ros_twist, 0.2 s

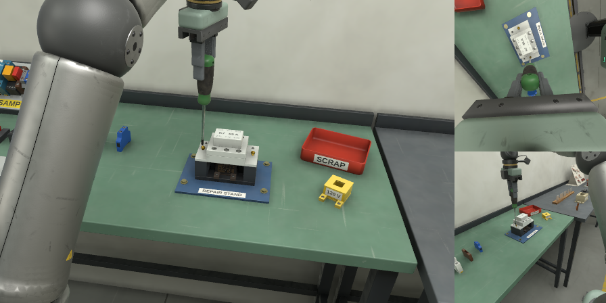R 576 -126 246, 0 0 -100, -96 29 0, 31. Camera -161 -262 535, 84 9 -54, 14 -99 4

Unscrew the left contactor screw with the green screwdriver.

twist: {linear: {x: -0.001, y: 0.001, z: 0.003}, angular: {x: 0.00, y: 0.00, z: -2.23}}
gripper: {position: 0.022}
